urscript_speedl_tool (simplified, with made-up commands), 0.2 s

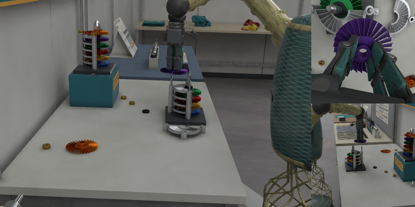R 86 331 1582, -1 100 0, -29 0 -96, 27. Base. Camera 579, 1 30 95, 100 -3 0

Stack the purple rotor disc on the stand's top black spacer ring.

speedl(in_tool([0.049, -0.034, -0.011, 0.00, 0.00, 0.00]), a=5)
rq_move(252)
set_base([0.000, 0.000, 0.00])
